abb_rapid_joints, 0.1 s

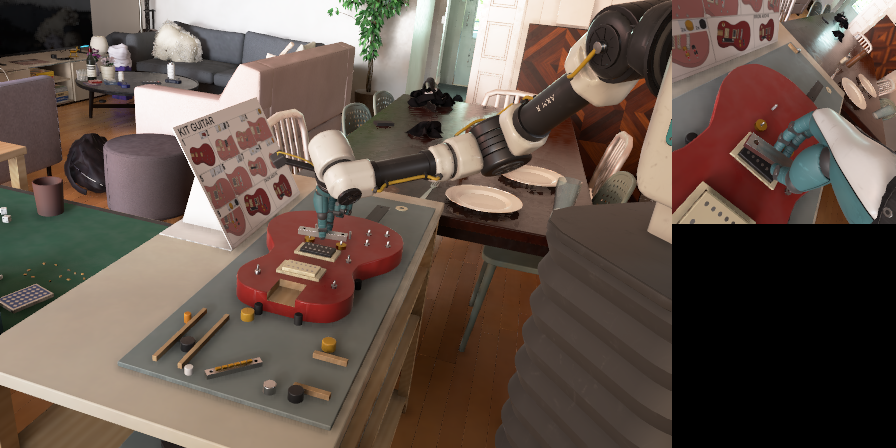R joints -10 50 92 17 -99 118, 271 -605 109, 0 0 -100, -46 -89 0, 13, tips 15 32 124, 23 61 125, 6 60 126, -10 43 56, -22 42 51. Torso joints 444. Base. Camera 655 433 604, -34 -85 -40, -94 33 9
MoveAbsJ [-10.0,49.7,91.7,17.1,-99.2,118.5], vmax, fine, tool0;
g_MoveTo 13.3;
Set_thumb [15.3,32.3,124.2];
Set_index [23.4,60.9,124.9];
Set_middle [6.3,60.2,125.6];
Set_ring [-10.1,43.1,55.8];
Set_little [-21.9,41.8,51.1];
Set_torso [444.1];
Set_base [0.0,0.0,0.0];

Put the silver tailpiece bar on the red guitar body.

MoveAbsJ [-14.4,57.4,86.3,26.2,-93.5,123.2], vmax, fine, tool0;
g_MoveTo 0.4;
Set_thumb [16.2,46.5,119.3];
Set_index [22.6,55.2,123.2];
Set_middle [5.4,52.5,122.5];
Set_ring [-10.2,43.3,55.5];
Set_little [-21.5,41.8,51.2];
Set_base [0.1,0.1,0.0];
